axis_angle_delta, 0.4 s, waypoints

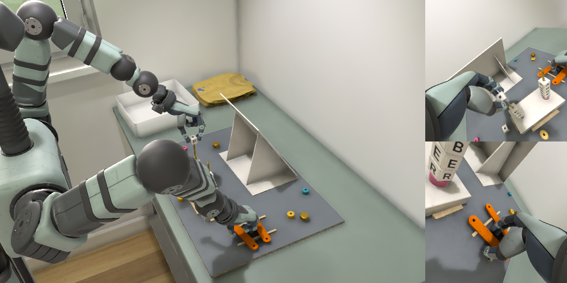R 508 -177 784, -1 0 -100, 99 15 -1, 35, tips 13 15 104, 20 63 105, 6 63 105, -8 34 55. L 479 54 962, -1 -29 -96, -100 1 1, 17, tips 13 -23 105, 21 -52 106, 6 -52 105, -9 -34 54. Base. Camera 186 -862 1629, 29 76 -58, 91 -40 -7

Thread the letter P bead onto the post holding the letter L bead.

right position: 0.0 0.0 0.0; rotation: 0.38 -0.81 -0.44 0.5; thumb: 0.0 0.1 0.0; index: 0.1 0.0 0.0; middle: 0.0 -0.1 0.0; ring: 0.0 0.0 -0.1
left position: 0.0 0.0 -4.5; rotation: -0.94 -0.34 -0.03 0.5; gripper: 1.3; thumb: 0.0 -0.4 -0.1; index: 0.0 0.2 -0.1; middle: 0.0 0.3 -0.1; ring: 0.0 0.0 -0.1
base: 0.0 0.0 0.0
